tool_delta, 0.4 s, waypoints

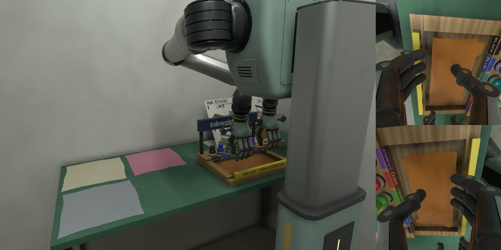R 340 382 1018, -3 100 6, 43 6 -90, 39, tips 0 -30 145, 23 28 147, 0 28 147, -23 27 147. L 196 381 925, -3 100 7, -41 -8 91, 39, tips 0 29 145, 23 -28 147, 0 -28 147, -23 -28 146. Base. Camera 490, -1 26 97, 100 3 0

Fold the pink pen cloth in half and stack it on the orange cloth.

R501500500500500500501t500499500i500500500m500500499r500500500 L499500500500500500501t500500500i500500500m500500500r500500500 B503510500
